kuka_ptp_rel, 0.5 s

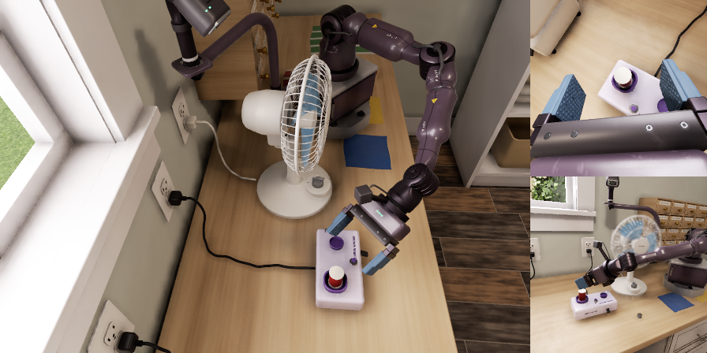R joints -2 85 -72 68 27 37 -114, 435 -413 164, -11 -82 -56, -99 13 0, 94. Camera 643 -735 802, -55 37 -75, 63 77 -8

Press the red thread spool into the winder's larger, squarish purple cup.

PTP_REL {A1 -1.99, A2 -1.65, A3 -0.30, A4 1.91, A5 -0.65, A6 0.61, A7 -0.29}
